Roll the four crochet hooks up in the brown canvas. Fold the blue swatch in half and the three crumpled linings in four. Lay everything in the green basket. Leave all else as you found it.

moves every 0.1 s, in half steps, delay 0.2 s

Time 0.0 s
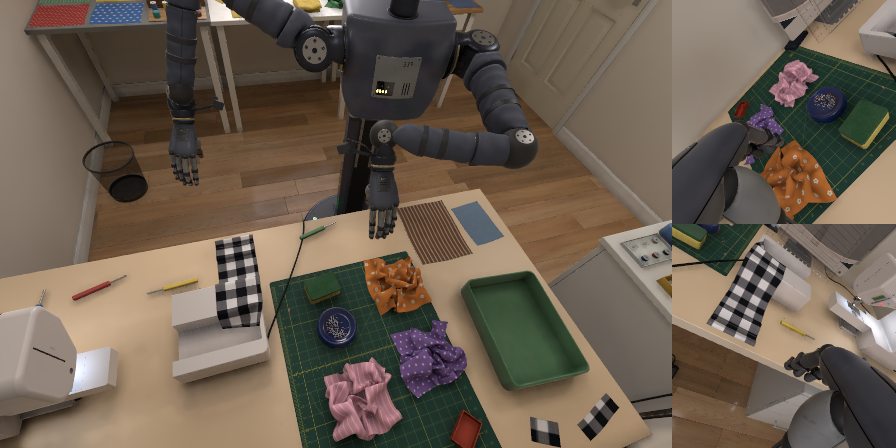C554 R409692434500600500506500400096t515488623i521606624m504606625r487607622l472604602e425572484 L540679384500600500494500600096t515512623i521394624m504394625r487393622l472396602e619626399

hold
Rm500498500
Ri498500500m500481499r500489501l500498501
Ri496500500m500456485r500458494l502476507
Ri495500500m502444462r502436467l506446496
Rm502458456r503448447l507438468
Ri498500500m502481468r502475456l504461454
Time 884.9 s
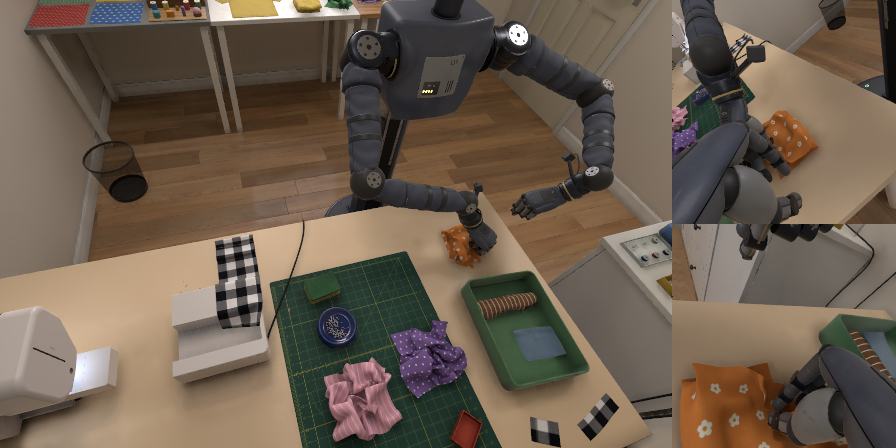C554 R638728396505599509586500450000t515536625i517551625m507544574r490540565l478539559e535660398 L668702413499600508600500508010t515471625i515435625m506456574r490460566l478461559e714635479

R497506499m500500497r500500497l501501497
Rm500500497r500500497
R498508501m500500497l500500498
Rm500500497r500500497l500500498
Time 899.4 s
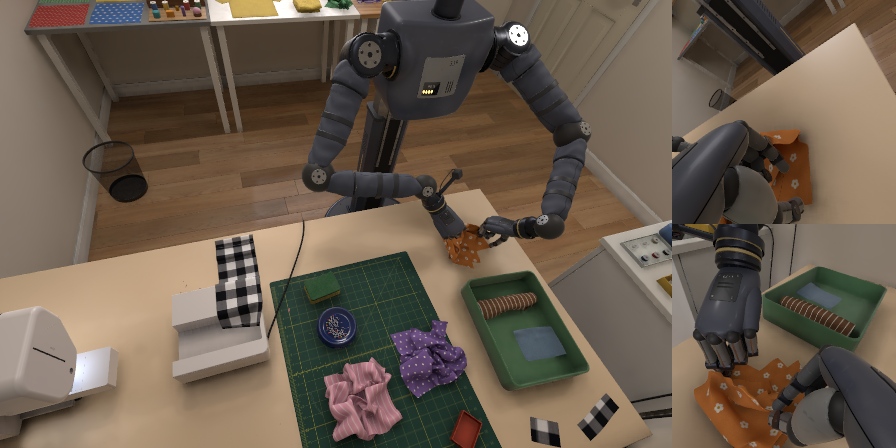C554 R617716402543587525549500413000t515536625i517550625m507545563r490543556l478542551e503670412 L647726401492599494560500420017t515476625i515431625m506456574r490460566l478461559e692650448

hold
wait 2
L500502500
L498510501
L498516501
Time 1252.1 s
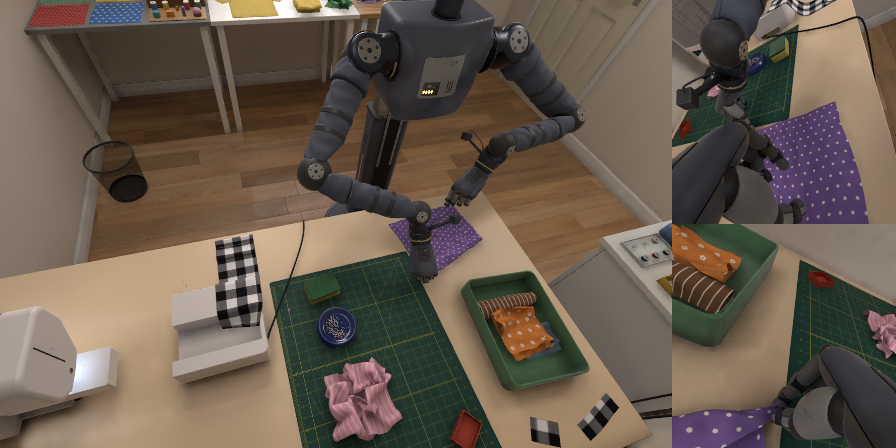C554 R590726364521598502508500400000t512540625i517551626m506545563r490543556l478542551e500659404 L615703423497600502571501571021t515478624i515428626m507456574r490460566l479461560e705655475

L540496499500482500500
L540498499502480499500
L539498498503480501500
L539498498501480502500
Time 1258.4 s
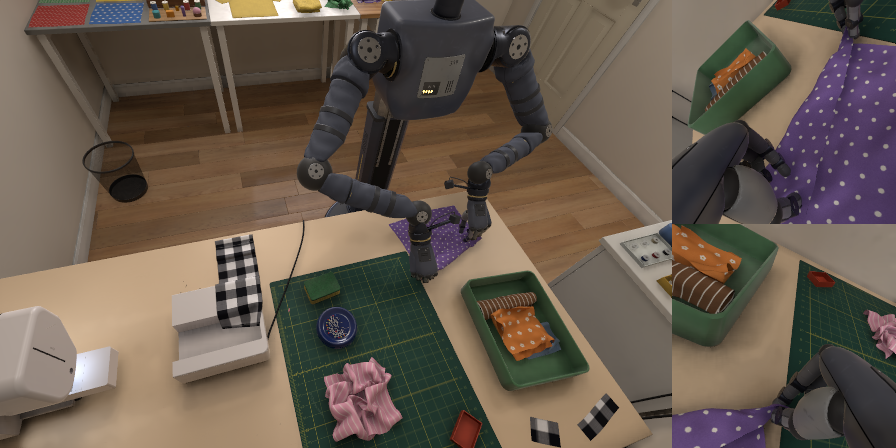C554 R590726364521598502508500400000t512540625i517551626m506545563r490543556l478542551e500659404 L630729407500600499487501599008t515470624i515437626m506456574r490460566l478461560e691673482

Lt500496500i501507500
L501506502502500499500t500495500i501507500
Lt500495500i501508499
Lt500494500i502510498
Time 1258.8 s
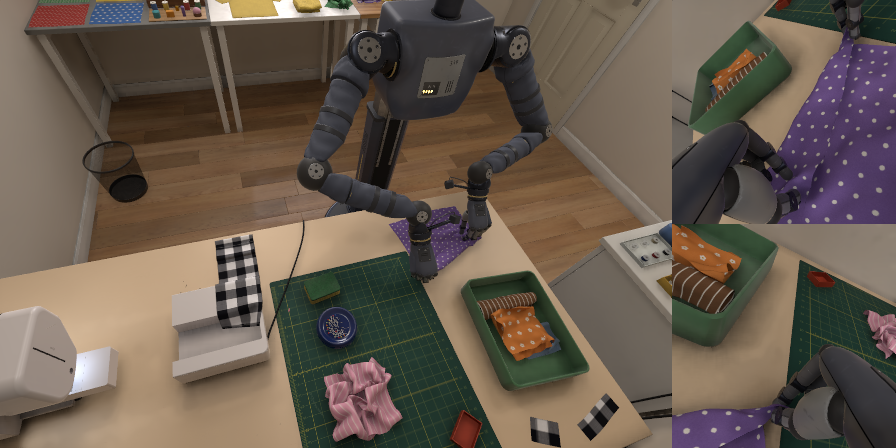C554 R590726364521598502508500400000t512540625i517551626m506545563r490543556l478542551e500659404 L630728406500600498487502599002t515466625i516442627m506456574r490460566l478461560e691673482

Lt500494500
Lt500494499i501506498
hold
L500504500t500491497i501511497m500500498r500500499l501500499
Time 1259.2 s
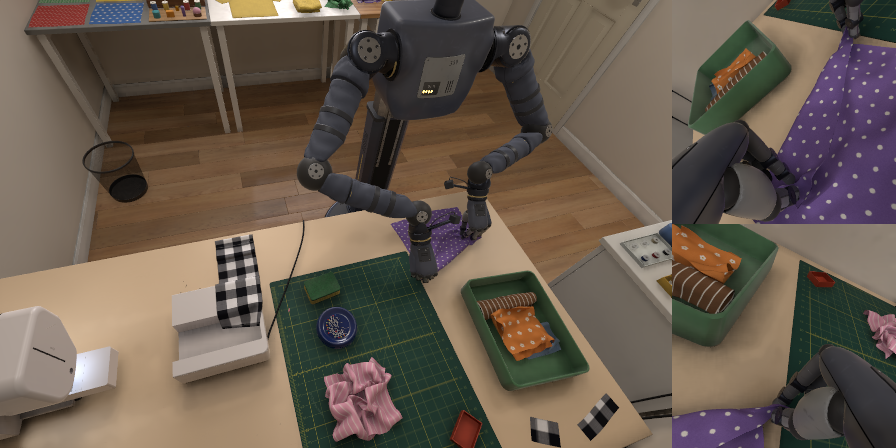C554 R590726364521598502508500400000t512540625i517551626m506545563r490543556l478542551e500659404 L630728407500600499487501599000t515462625i517447626m506456574r490460566l478461560e691673482

Lt501487495i502515494m500500497r500500497l501500497
Lt501486495i502516494m500500497
Lm500500497r500500497
L501506502m500500497r500500497l500500498
Lm500500497l500500498
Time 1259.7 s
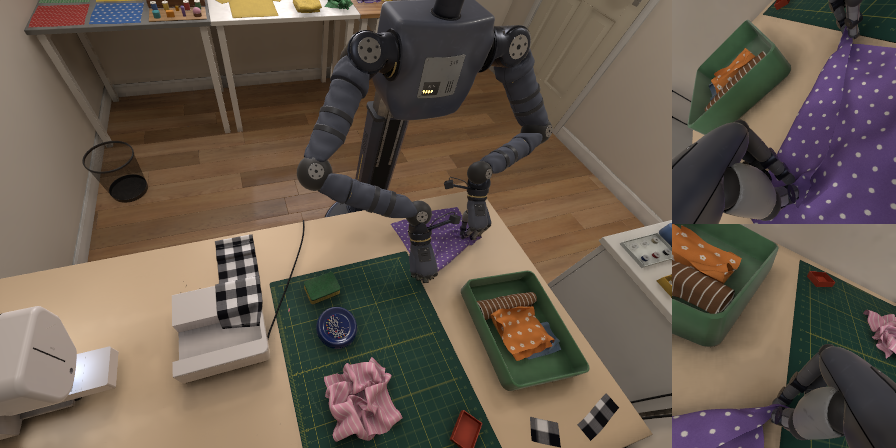C554 R590726364521598502508500400000t512540625i517551626m506545563r490543556l478542551e500659404 L630728407500600499487501599000t515462625i516448626m506456571r490460563l479461557e691673481

Lm500500497r500500497l500500498
L503504501m500500497r500500497l501499498
Lm500500497l501499498
Lm500500497r500499498l500499498
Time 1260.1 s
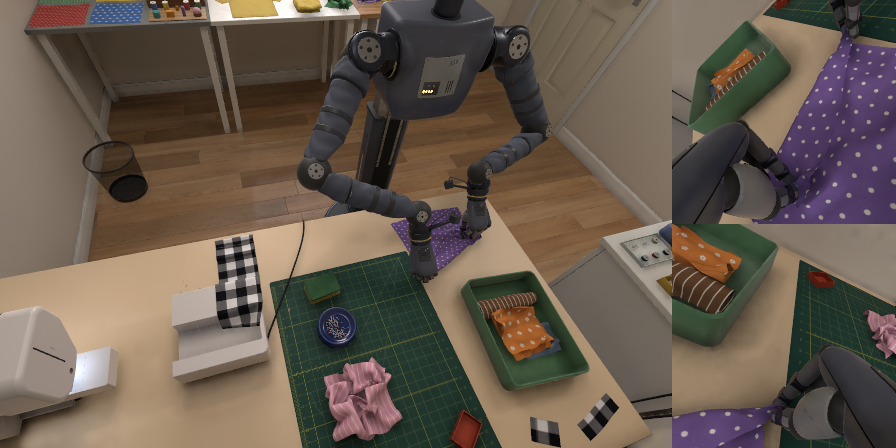C554 R590726364521598502508500400000t512540625i517551626m506545563r490543556l478542551e500659404 L630729407500600499487501599000t515462625i516448626m506456568r490460560l479460555e691673482

Lm500500497l500500498
L500506500m500499498r499499498l500499498
Lm500499498r499499499l500499499
hold
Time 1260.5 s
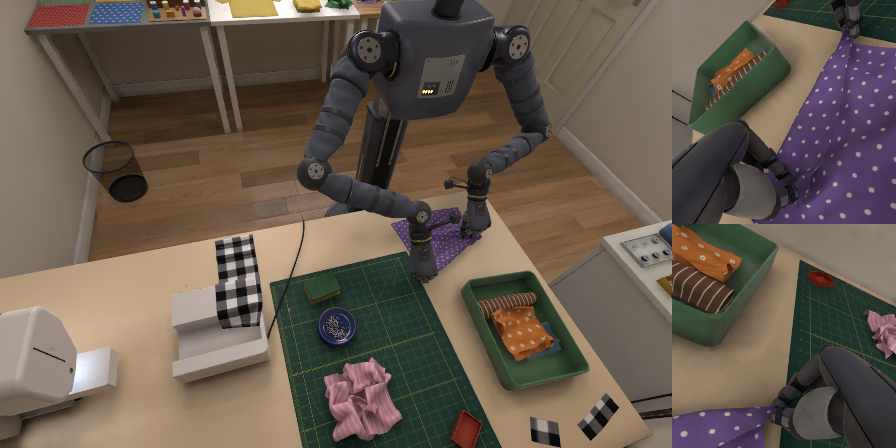C554 R590726364521598502508500400000t512540625i517551626m506545563r490543556l478542551e500659404 L630729407500600499487501599000t515462625i516448626m506456564r490459557l479459552e691673481

L503504501r500498499
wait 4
L500506500
hold
hold
L500504500
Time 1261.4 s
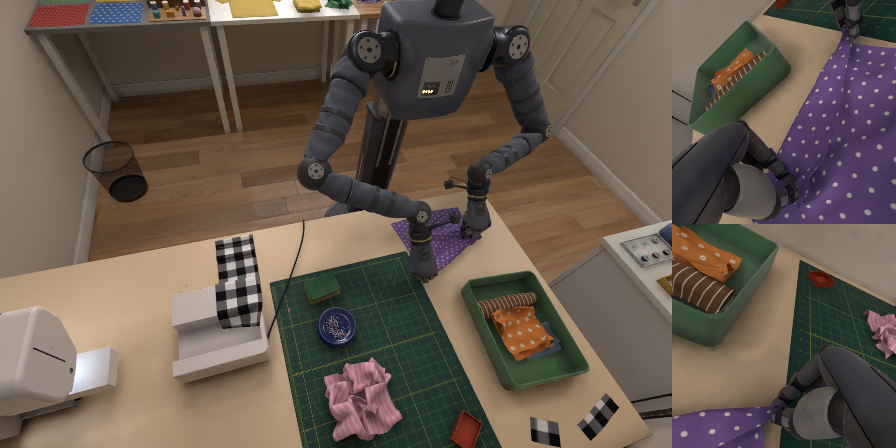C554 R590726364521598502508500400000t512540625i517551626m506545563r490543556l478542551e500659404 L630729407501600499486501599000t515462625i516448626m506455562r490457556l478458551e691673481

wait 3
Lt502481493i504520492
Lt502478491i504523490
L502500499t503478491
L502496499
L504486498
L503478496
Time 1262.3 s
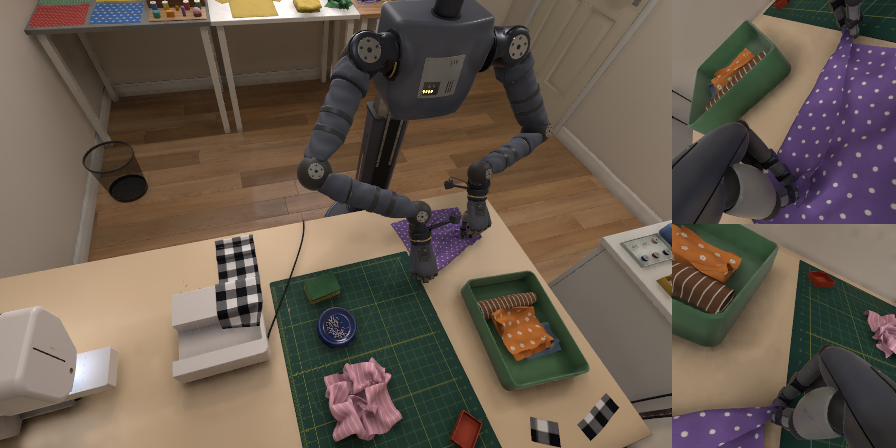C554 R590726364521598502508500400000t512540625i517551626m506545563r490543556l478542551e500659404 L630728407501600499486501599000t515462625i517449626m506455562r490457556l478458551e691673481

L505474493
L508472489497500499500
L511474487493498499500
L512476485490498498500
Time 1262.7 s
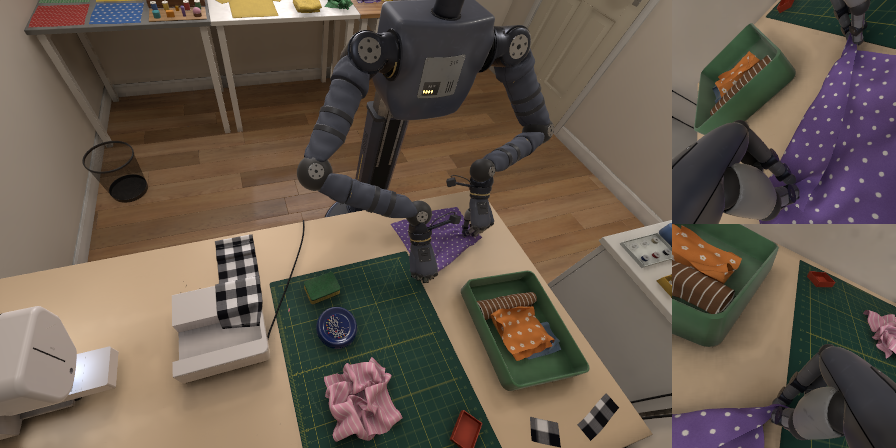C554 R590726364521598502508500400000t512540625i517551626m506545563r490543556l478542551e500659404 L631724405501600499487501599000t515462625i517449626m506455562r490457556l478458551e692672480

L514480484489498497500
L515482481488496495500
L515486481489496497500
L513490482490498498500
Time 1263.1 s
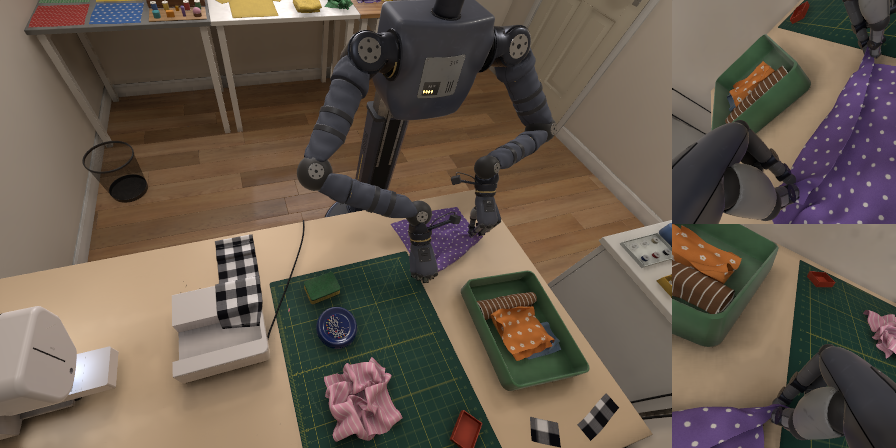C554 R590726364520598502508500400000t512540625i517551626m506545563r490543556l478542551e500659404 L634719402502600492485508599000t515462625i517449626m506455562r490457556l478458551e693671481

L511494487
L507496492497500499500
L503498496497500499500
hold
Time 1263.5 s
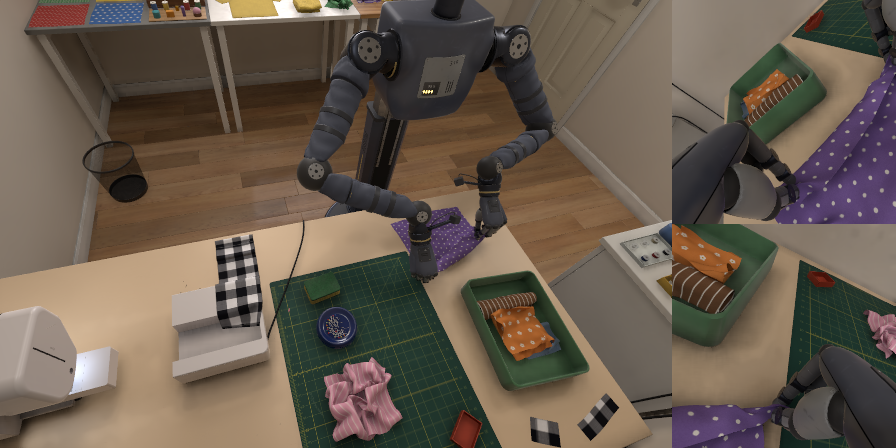C554 R590726364520598502508500400000t512540625i517551626m506545563r490543556l478542551e500659404 L637717398504599486484514598000t515462625i517449626m506455562r490457556l478458551e694670481

hold
hold
hold
hold
hold
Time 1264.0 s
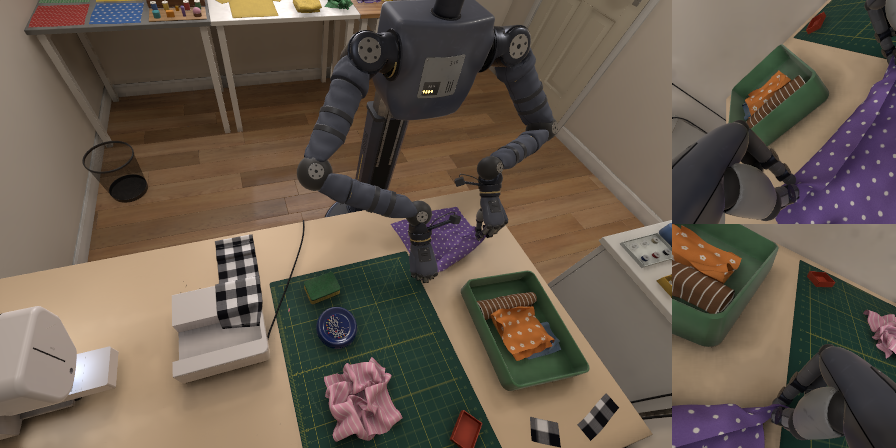C554 R590726364520598502508500400000t512540625i517551626m506545563r490543556l478542551e500659404 L637717398504599485484515598000t515462625i518449626m506455562r490457556l478458551e694671481

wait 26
L502500499
R502498499 L503500496
R502498499497500499500 L506498495497498499500
R504498498495500498500 L509500491496498500500
R505498497495500498500 L513500486495500498500
R506496495493500499500 L518502482492500497500e507492496
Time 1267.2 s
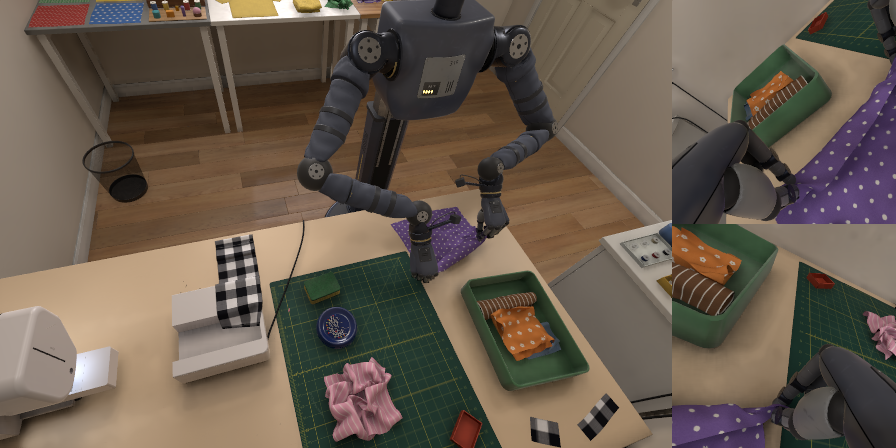C554 R590726364521598500508498400000t512540625i517551626m506545563r490543556l478542551e500660404 L638717397504599484483517597000t515462625i518449626m506455562r490457556l478458551e694670481

R506498495492500497500 L520502478490498498500
R506498495492500497500 L519504476490498498500
R506498495489500497500 L518502477490500498500
R506498495489500497500 L518504479489500497500
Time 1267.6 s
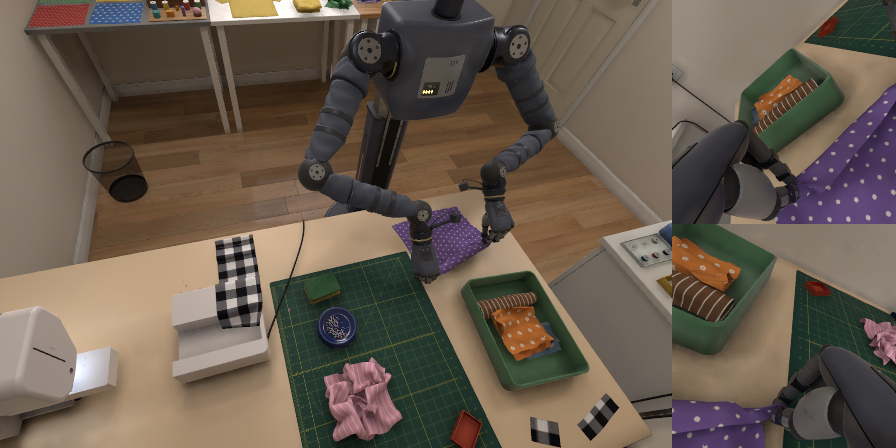C554 R591726363522597495508493401000t512540625i517551626m506545563r490543556l478542551e501661404 L642717392506597478483523596000t515462625i518449626m506455562r490457556l478458551e695669481

R506500495492500497500 L518506479489498497500
R504500495492500497500 L517510480487498498500
R504502495490500498500 L515514481487500498500
R504502495490500498500 L515518481489500497500
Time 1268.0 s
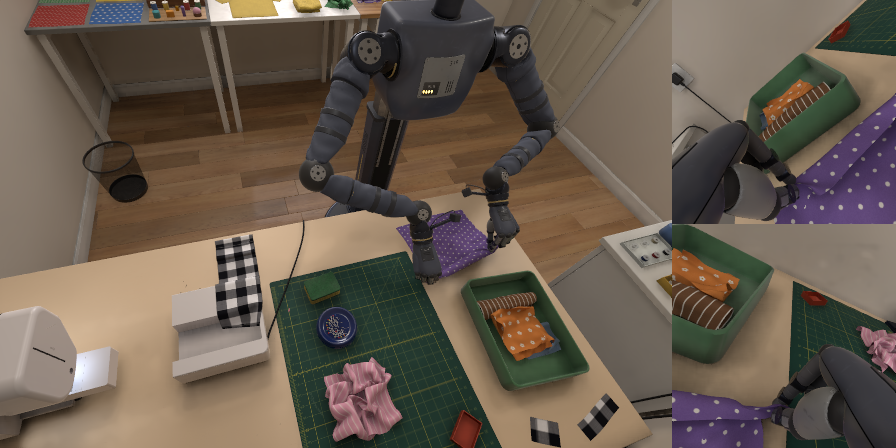C554 R593725361524596489508487401000t512540625i517551626m506545563r490543556l478542551e501662405 L645718387508595471482530594000t515462625i518449626m506455562r490457556l478458551e695670482

R504502495492500497500 L514520484489500497500
R503502496492500497500 L511520487489500497500
R504502498492500497500 L510518488492500497500
R502502499 L507512492495500498500
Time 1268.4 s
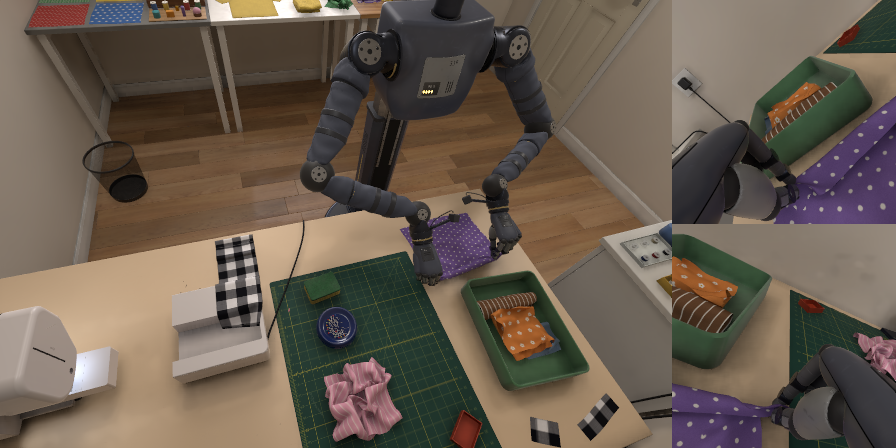C554 R594726360526595482508479403000t512540625i517551625m506545563r490543556l478542551e502664406 L649723383510592463484539591000t515462625i518449626m506455562r490457556l478458551e693672483

R502502499497500499500 L504508495
L501504497498500501500
L500502500
hold
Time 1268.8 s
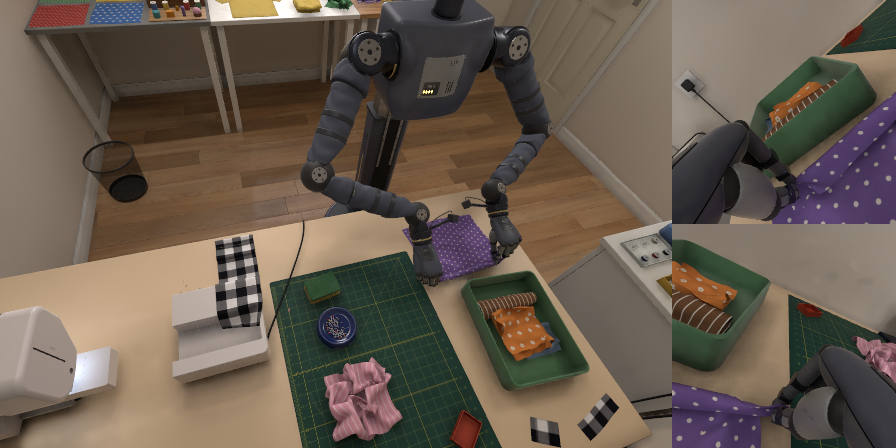C554 R594726360526594479508477403000t512540625i517551625m506545563r490543556l478542551e502665407 L650724381511591460484541590000t515462625i518449626m506455562r490457556l478458551e692673483

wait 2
Li503522490
Rt505520492i503484493m500500502r500500501l500499501 Lt502484494i502515494m500500502r500500501l500500501
Rt503501498i499502499m500499506r500498506l501499504 Lt500500498i499497499m500501506r500500503l501502503
Rt503485499i499518500m500497509r500498505l500499505 Lt500513499i497482500m500501511r500501506l501503505
Rt503481500i498521500m500499508r500498508l501498507 Lt499517500i497478500r500502508l501502506
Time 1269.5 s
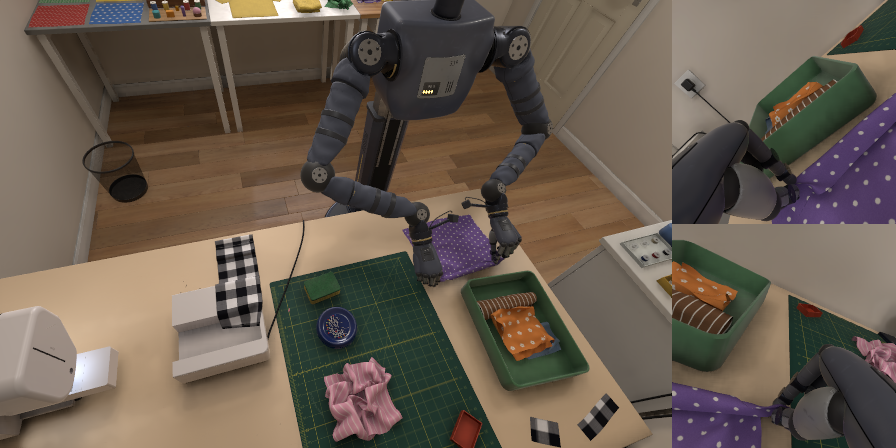C554 R594726360526594479508477403000t512540625i517551625m506544565r490542557l478541552e502665407 L650725382511591460484541590000t516462625i519448626m506456565r490457557l478459552e692673484

Rt502481500i499521500m500500505 Li497481500m500500506
Rt500491500i499509500m500500502r500500504 Lt500507500i499492499r500502503l500500503
Rt500498500i500502500m500500502r500500502 Lt500502500i499499500r500500502
Rt500501500 Lr500500501
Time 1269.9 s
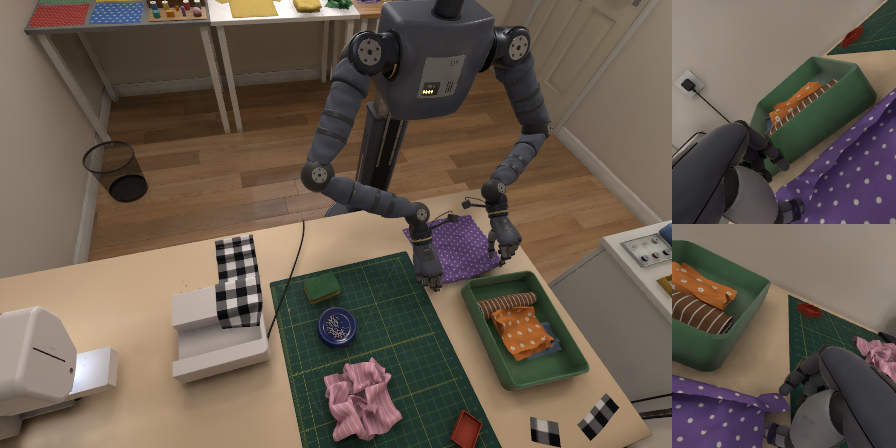C554 R594726360526594479508477403021t515522624i515572625m506543573r490540565l479539559e502665407 L650725382511591460484541590021t515478625i516428626m506456574r490459565l479461558e692673484

Rm500501501 Ll500500501
Ri500499500
hold
R500500500
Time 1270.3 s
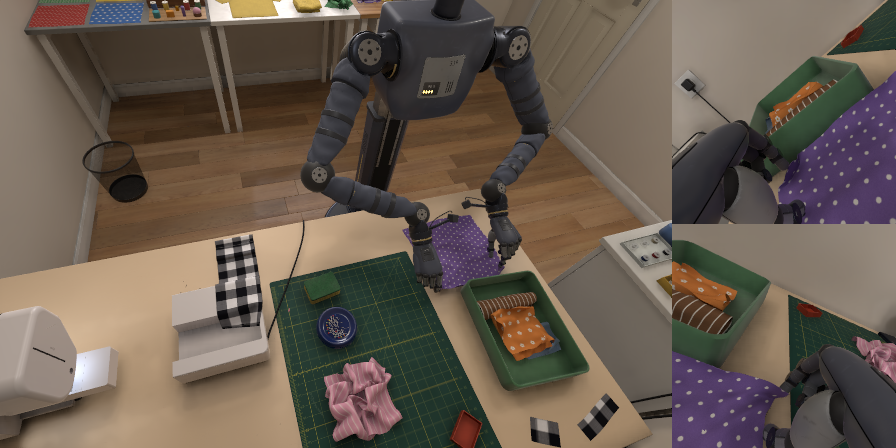C554 R594726360526594479508477403021t515522624i515572625m506544574r490540566l479539559e502665407 L650725382511591460484541590022t515479624i515428626m506456574r490459566l479461560e692673484

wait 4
R499494498 L502494499
R498488496 L503486496
R497478495 L506476495
R496470493e492482489 L507468496e516482492
R494460492e488478486 L509456495
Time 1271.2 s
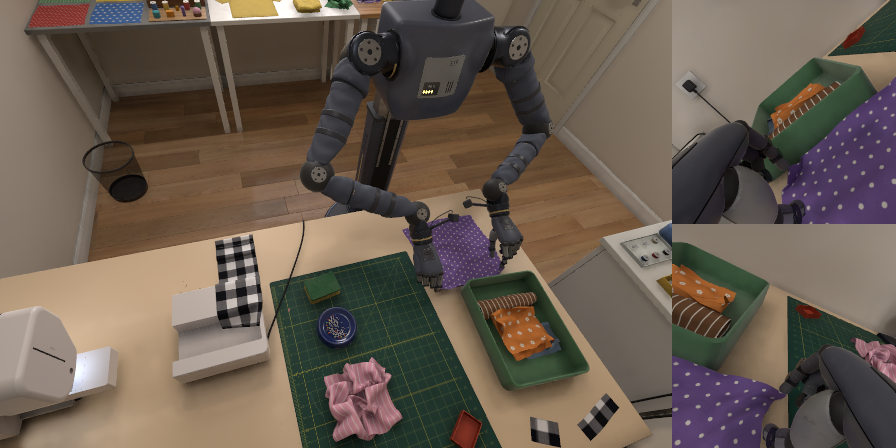C554 R594724359526594479508476403021t515522624i515572625m506544574r490540566l479539559e502664407 L650722381511591460484541590022t515479624i515428626m506456574r490459566l479461560e693672483

R493452490e486476487 L510450497502502499500
R496460493501494502500 L504458503506508499500
R500474496502486504500 L497470508510514497500
R500486500503482505500 L492478515512516498500
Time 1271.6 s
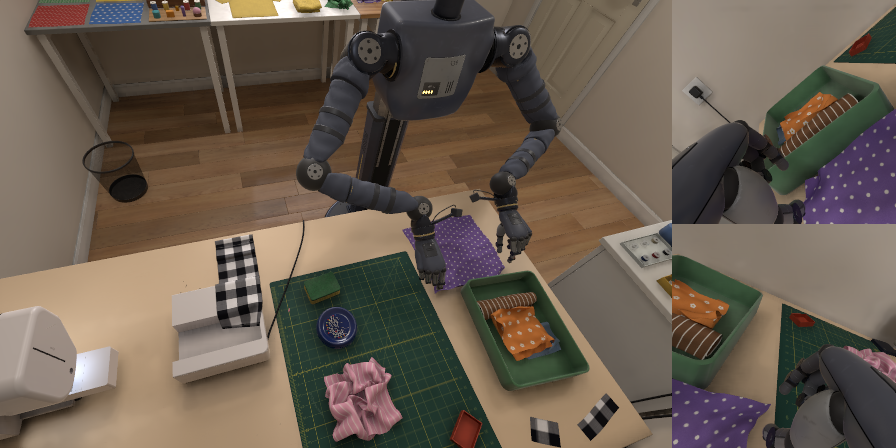C554 R593715357526594480509477403021t515522624i515572625m506544574r490540566l479539559e499659404 L652713381510592461486540591022t515479624i515428626m506456574r490459566l479461560e698667482

R502488499503482505500 L490480523512518498500
R503490501503482505500 L485484532512518498500
R503488501503480505500 L483484536512518498500
R502490504504480507500 L482486539515518499500
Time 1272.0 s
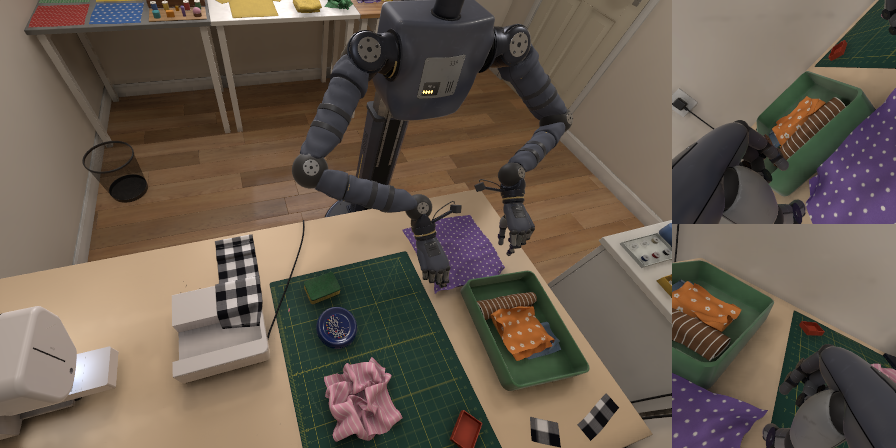C554 R593712357525596485523479405021t515522624i515572625m506544574r490540566l479539559e497655402 L649708386508595469499532595022t515479624i515428626m506456574r490459566l479461560e702661482

R504490503503480505500 L482488539515518499500
R505492504503482505500 L482492539512516498500
R505490504503482505500 L481494537512516498500
R506490508505480504500e499470485 L482494534512518498500
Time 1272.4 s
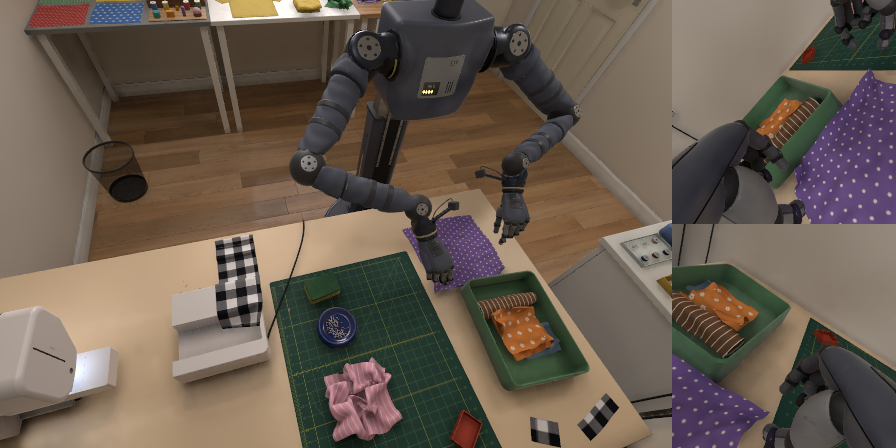C554 R594710358522597491537483409021t515522624i515572625m506544574r490540566l479539559e496650400 L646706394506597477511522597022t515479624i515428626m506456574r490459566l479461560e706656483

R506492508505480506500 L484496531511520499500
R506494508504482507500 L483496529509520500500
R510494511503482505500 L483496529507520501500
R511494512503480505500 L483498532507520501500
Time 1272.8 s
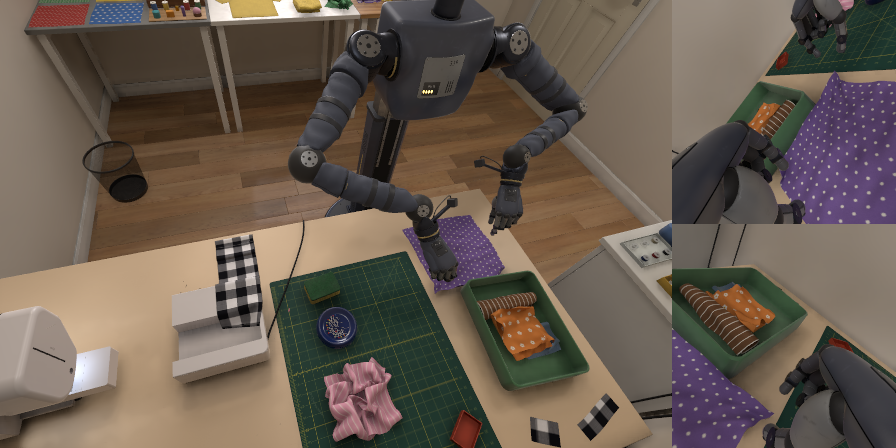C554 R595709360519598496551487415021t515522624i515572625m506544574r490540566l479539559e496645397 L642705402504599484525514596022t515479624i515428626m506456574r490459566l479461560e708652484

R509494513503480505500 L482498530507522501500
R510496515503482505500 L482498530509522500500e510478497
R513498516505482504500 L482498530509520500500e509478495
R515496517505482504500 L481498528507520501500
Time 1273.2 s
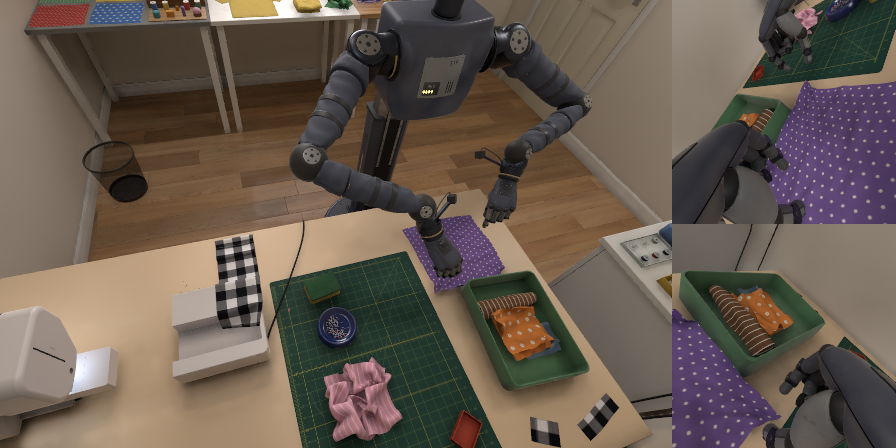C554 R597708363515599501563491423021t515522624i515572625m506544574r490540566l479539559e497641395 L638705409502599489540509591022t515479624i515428626m506456574r490459566l479461560e711648485

R515496519504480507500 L481498528507520501500
R516496521504480507500 L482498530507520501500
R516498523503482505500 L481500528507520501500
R516500523503484505500 L482500525506520499500
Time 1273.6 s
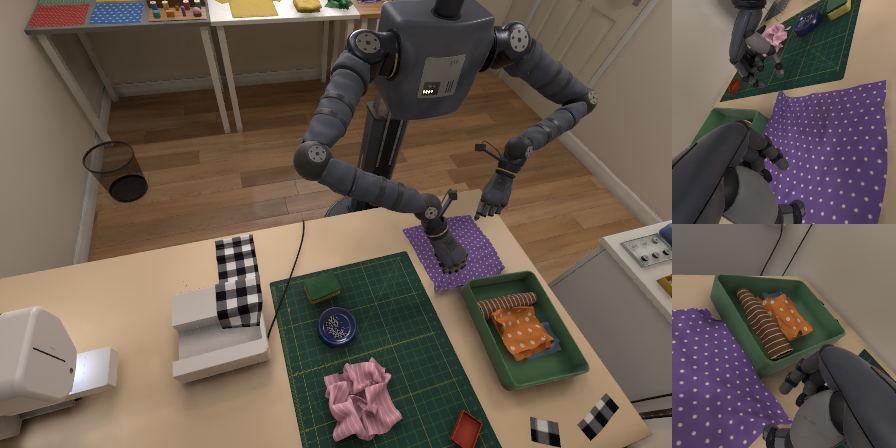C554 R600707367511599505572496431021t515522624i515572625m506544574r490540566l479539559e499638393 L634704414501600494552505585022t515479624i515428626m506456574r490459566l479461560e712645484

R514500522502486504500 L482500523506516499500
R511498517502488504500 L487500518504512500500
R506500512501492502500 L492500511503508501500
R504500507501496502500 L497500506
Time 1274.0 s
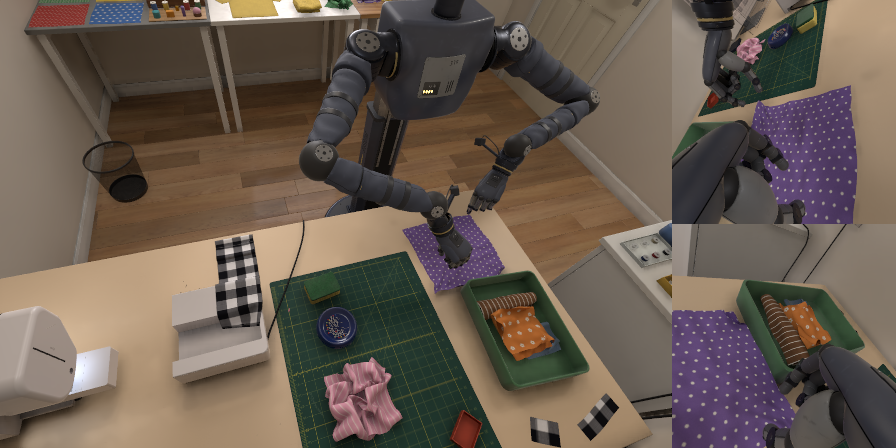C554 R603707371507599508580499440021t515522624i515572625m506544574r490540566l479539559e503636391 L631705420501600498562501578022t515479624i515428626m506456574r490459566l479461560e712644483

hold
hold
hold
R502500499500498500500 L497500499500504500500
R504500498500494500500 L497500499500506500500
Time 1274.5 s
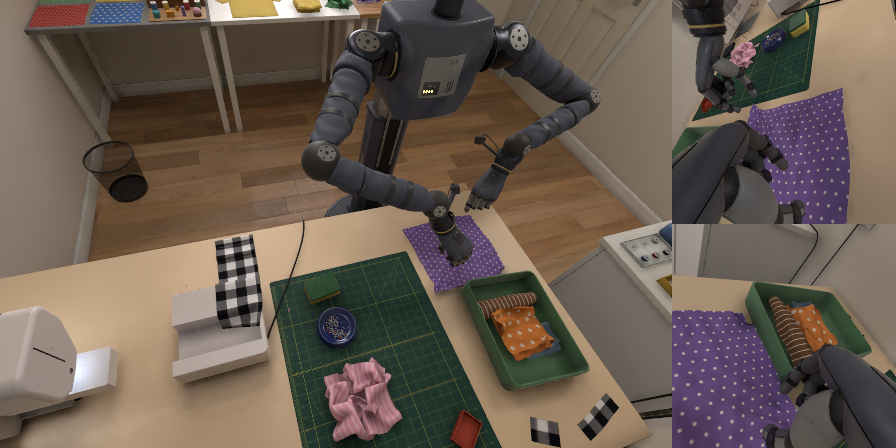C554 R604707373505600508582500442021t515522624i515572625m506544574r490540566l479539559e504635390 L630705421501600499564500577022t515479624i515428626m506456574r490459566l479461560e712644483

R508500498500490500500 L495500498500508500500
R511500499498486501500 L490502498500510500500
R513500500497482499500 L487504498500514500500
R512502498497478499500 L487506498500518500500
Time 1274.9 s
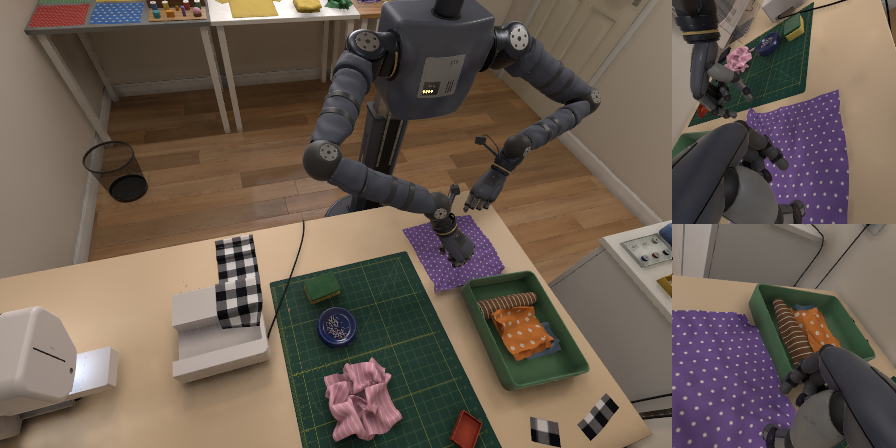C554 R605707372505600509585500447021t515522624i515572625m506544574r490540566l479539559e505635390 L629705421501600499568500573022t515479624i515428626m506456574r490459566l479461560e712644482

R513502500498478501500e523478488 L485508497500518500500
R513500500498478501500e521478489 L485512497500518500500
R514500502498478501500 L485514497500518500500
R514502502498478501500 L483514498500518500500
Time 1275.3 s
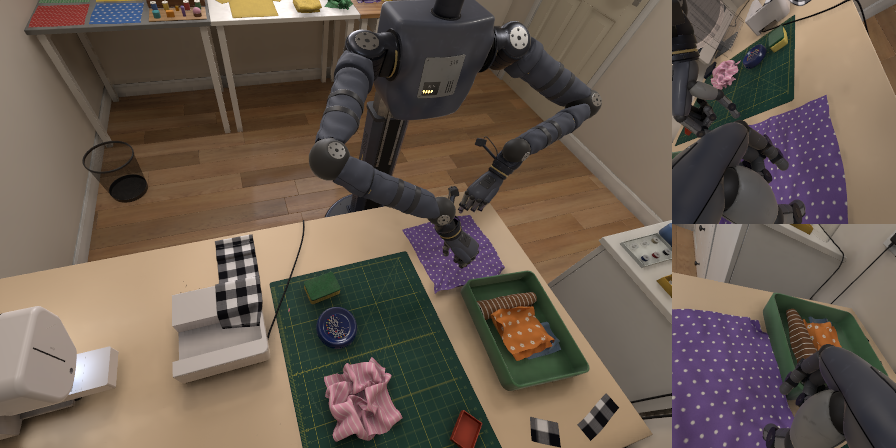C554 R608707372503600507593500463021t515522624i515572625m506544574r490540566l479539559e510630387 L626707420501600499578500563022t515479624i515428626m506456574r490459566l479461560e711644478

R514502502496478502500 L483516498500518500500
R513504502496478502500 L482518496500518500500
R513504504497478499500 L482520496500518500500
R513502504497478499500 L482520496500518500500
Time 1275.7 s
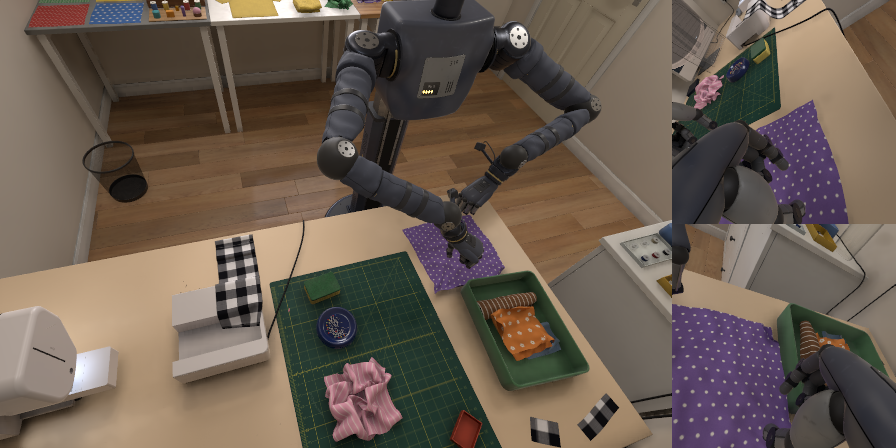C554 R611708372501600505598501478021t515522624i515572625m506544574r490540566l479539559e514629386 L622710419501600499586500552022t515479624i515428626m506456574r490459566l479461560e709645473

R513502504497478499500 L481522494500516500500
R514504506498476501500 L479522495500518500500
R513506504498476501500 L481524494500518500500
R514504506497478499500 L481524494500516500500
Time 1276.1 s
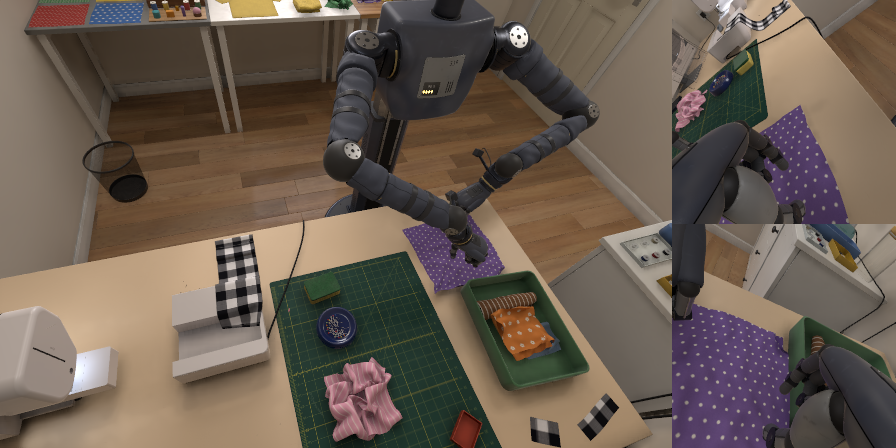C554 R614709373500600504600500495021t515522624i515572625m506544574r490540566l479539559e518631386 L618715418501600499592500540022t515479624i515428626m506456574r490459566l479461560e706647467

R513504507497478499500 L478528496500512500500e481510472
R513506507497478499500 L477532494
R512506505497480499500 L479532495500502500500
R509504504497484499500 L482528496
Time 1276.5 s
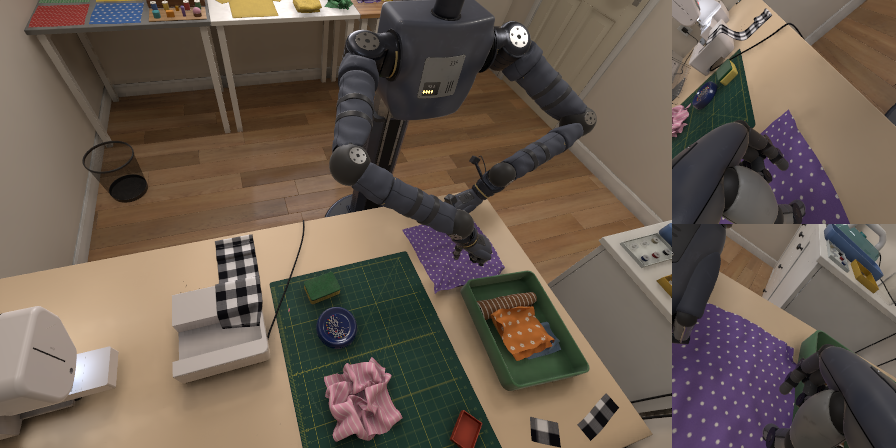C554 R617710374500600502599500512021t515522624i515572625m506544574r490540566l479539559e521634386 L613721417501600499595500531022t515479624i515428626m506456574r490459566l479461560e702650462

R506502503498488501500 L487522498
R505502504498492501500 L490514498
L497508499
hold
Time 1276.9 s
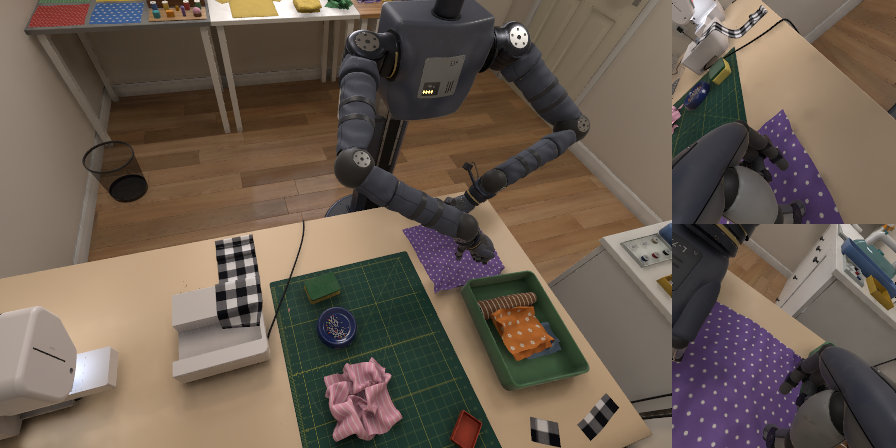C554 R618711375500600500598500522021t515522624i515572625m506544574r490540566l479539559e524636386 L610726416501600499595500531022t515479624i515428626m506456574r490459566l479461560e699653460

hold
hold
L498504501
L496512502
L496512502
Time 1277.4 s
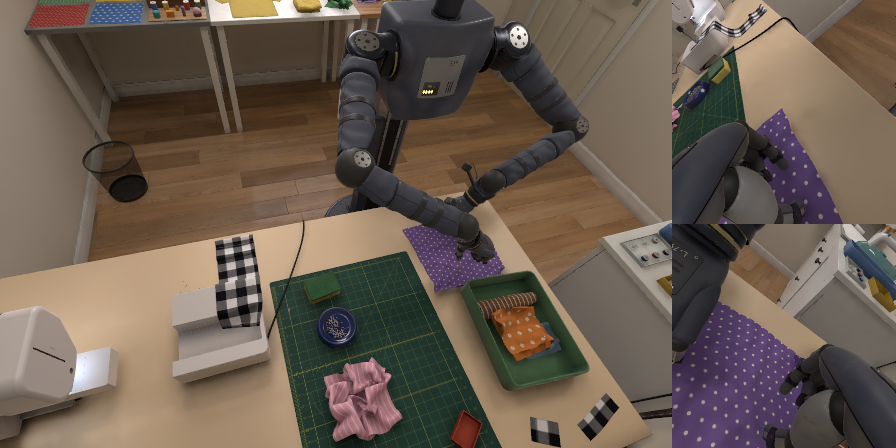C554 R618711375500600500598500522021t515522624i515572625m506544574r490540566l479539559e524636386 L610727416501600499595500531022t515479624i515428626m506456574r490459566l479461560e699654460

L498504501
hold
L502500499
L502502499
hold
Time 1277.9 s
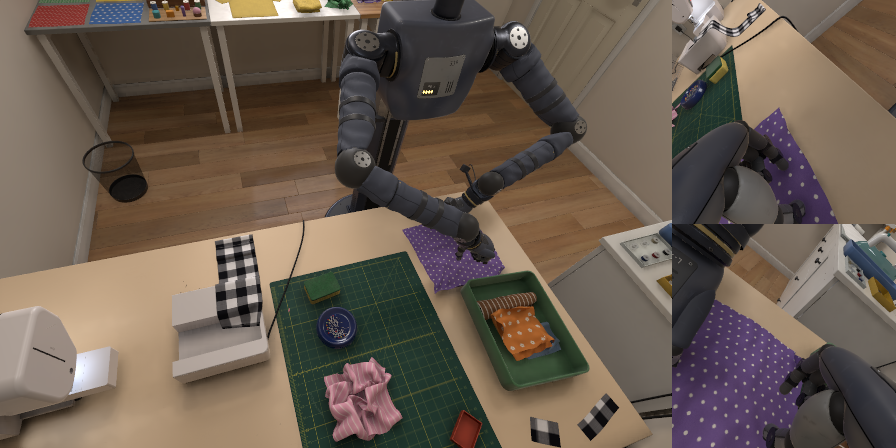C554 R618711375500600500598500522021t515522624i515572625m506544574r490540566l479539559e524636386 L610728416501600499595500531022t515479624i515428626m506456574r490459566l479461560e698654460

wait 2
L500502500
L500504500
hold
L501506502
hold
L501506502502500499500
hold
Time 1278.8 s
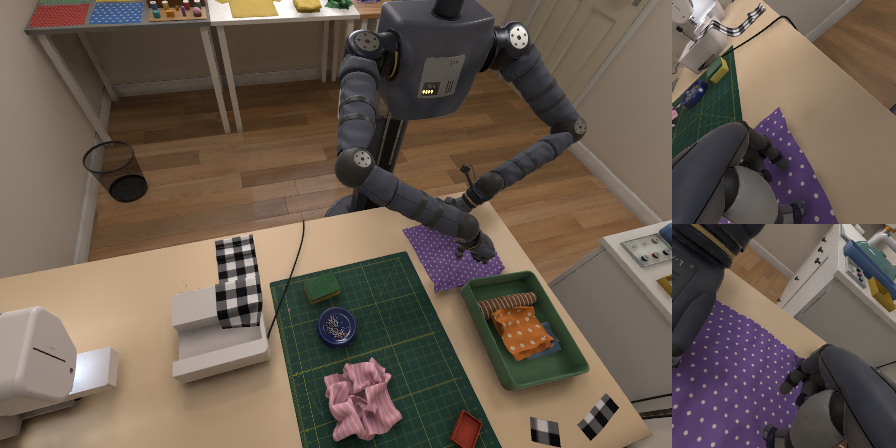C554 R618711375500600500598500522021t515522624i515572625m506544574r490540566l479539559e524636386 L610729416500600498595500531021t515479624i515428626m506456574r490459566l479461560e698655460

R502500499
Li500499500
Lt500499500
hold
